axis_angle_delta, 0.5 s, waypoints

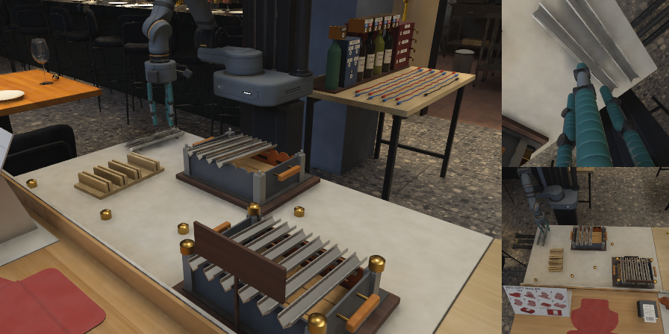R 371 -83 89, 1 1 -100, 1 -100 -1, 49. Base. Camera 1200 1071 544, -67 -61 -41, -67 74 0

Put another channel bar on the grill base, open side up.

position: -0.2 -2.9 -2.7; rotation: -0.97 -0.21 -0.14 0.5
base: 0.0 0.0 0.0
